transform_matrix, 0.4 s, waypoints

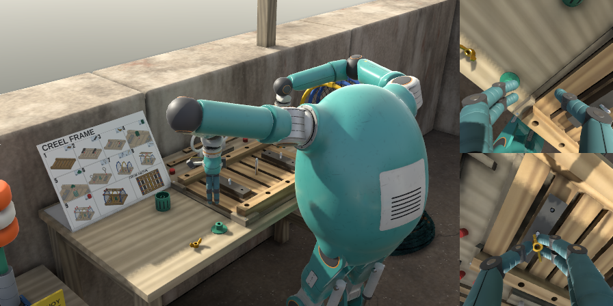R 431 -43 96, 0 -1 -100, -75 66 0, 7, tips 0 -14 145, 12 9 146, -12 12 146. L 240 369 87, -1 -1 -100, 86 -51 -1, 58, tips 0 38 145, 12 -37 146, -12 -37 146. Base. Camera -1040 1062 955, 77 -46 -44, -51 -86 0
right matrix: -0.658 -0.753 -0.004 0.431 -0.753 0.658 -0.010 -0.043 0.010 -0.004 -1.000 0.096; gripper: 0.007; thumb: 0.000 -0.014 0.145; index: 0.012 0.009 0.146; middle: -0.012 0.012 0.146
left matrix: 0.509 0.861 -0.009 0.240 0.861 -0.509 -0.005 0.369 -0.009 -0.005 -1.000 0.087; gripper: 0.058; thumb: 0.000 0.038 0.145; index: 0.012 -0.037 0.146; middle: -0.012 -0.037 0.146
base: 0.000 0.000 0.000

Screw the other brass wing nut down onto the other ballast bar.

right matrix: -0.665 -0.747 -0.008 0.430 -0.747 0.665 -0.005 -0.042 0.009 0.002 -1.000 0.095; gripper: 0.000; thumb: 0.000 0.001 0.139; index: 0.012 -0.002 0.141; middle: -0.012 0.000 0.141
left matrix: -0.009 1.000 -0.010 0.169 1.000 0.009 -0.002 0.453 -0.002 -0.010 -1.000 0.077
